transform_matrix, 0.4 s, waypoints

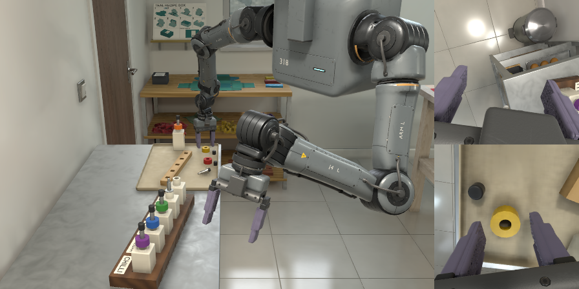R -75 -752 889, 0 0 -100, 96 -27 0, 55. L 490 220 1142, 33 1 -94, 50 -85 17, 94. Camera 967 874 1640, -52 -77 -36, -82 57 -1
right matrix: 0.265 0.964 0.003 -0.075 0.964 -0.265 0.001 -0.752 0.002 0.002 -1.000 0.889; gripper: 0.055
left matrix: 0.801 0.499 0.331 0.490 0.526 -0.850 0.010 0.220 0.286 0.166 -0.944 1.142; gripper: 0.094

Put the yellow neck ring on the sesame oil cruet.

right matrix: 0.265 0.964 0.001 -0.076 0.964 -0.265 0.000 -0.751 0.001 0.001 -1.000 0.869
left matrix: 0.801 0.499 0.331 0.490 0.526 -0.850 0.010 0.220 0.287 0.166 -0.944 1.142
